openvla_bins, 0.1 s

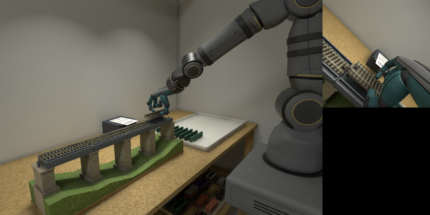R -15 24 717, -12 96 25, -76 -25 60, 16, tips 14 19 91, 15 57 92, 5 37 53. Base. Camera 1181, -1 -97 -23

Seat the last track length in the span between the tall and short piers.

128 128 128 128 128 128 1 128 128 128 128 128 128 128 128 128 128 128 128
